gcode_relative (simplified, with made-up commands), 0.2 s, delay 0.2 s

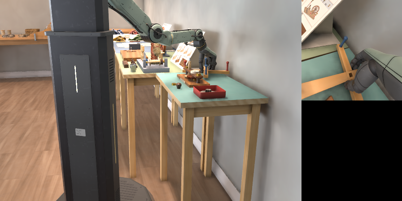R 713 -443 836, 0 0 -100, 76 -65 0, 48, tips 19 22 148, 30 89 149, 9 90 150, -13 51 67. Base. Camera -1243 -601 1216, 92 25 -29, 26 -97 -1

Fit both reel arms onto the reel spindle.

G91 G1 X-12.4 Y9.0 Z29.5 A-0.2 B-0.1 C6.1 S33.4
